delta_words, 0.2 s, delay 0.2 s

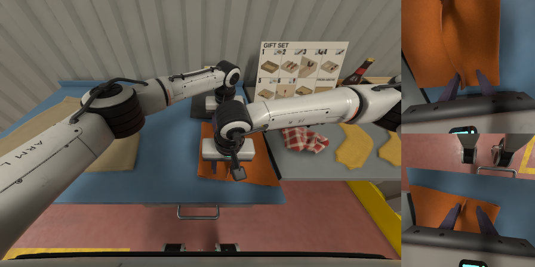R 80 437 215, 7 99 9, -100 7 5, 50. L 93 437 410, 7 99 8, -100 6 6, 50. Base. Head 0 49. Camera 1279, 0 75 66, 100 0 0

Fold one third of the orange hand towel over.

R left 30 away 2 open 1 L left 32 down 1 away 2 tipaway 0 open 1 E500500
